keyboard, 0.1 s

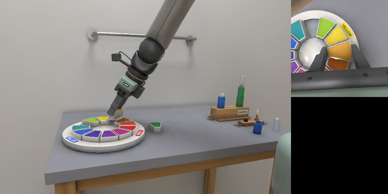R -96 165 635, -51 85 12, 22 0 97, 50. Camera 1009, 0 19 98, 100 -2 0

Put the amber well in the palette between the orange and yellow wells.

> a1 x10
